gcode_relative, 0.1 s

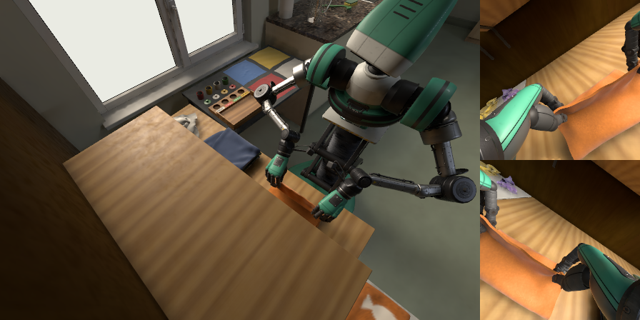R 516 -78 94, 15 16 -97, 98 8 17, 0, tips 16 38 125, 22 51 126, 6 51 124, -13 46 121, -27 49 109. L 518 114 93, 16 -17 -97, -98 8 -17, 0, tips 16 -39 125, 22 -54 127, 5 -50 126, -12 -42 119, -28 -49 109. Base. Camera 942 156 949, -39 -43 -81, -68 73 -6

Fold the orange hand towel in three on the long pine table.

T1 G91 G1 X4.0 Y0.5 Z-3.4 A0.2 B3.3 C0.4 S0.0
T2 G91 G1 X3.6 Y-0.4 Z-2.6 A-0.4 B3.0 C-0.4 S0.0
